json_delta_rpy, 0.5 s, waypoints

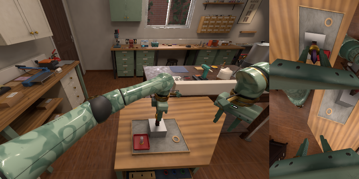R 515 -244 227, 0 0 -100, 67 74 0, 40. L 566 9 144, -1 -1 -100, -98 -22 2, 34. Base. Camera 149 24 580, 80 23 -56, 28 -96 0

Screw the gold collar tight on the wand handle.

{"right": {"position": {"x": 0.1, "y": 0.0, "z": -0.1}, "rotation": {"roll": 0.0, "pitch": -0.1, "yaw": 0.8}}, "left": {"position": {"x": 1.0, "y": 0.3, "z": 0.4}, "rotation": {"roll": 0.1, "pitch": -0.4, "yaw": 6.7}, "grip": 0.43}, "base": {"forward": 0.0, "left": -0.1, "turn_left": 0.0}}
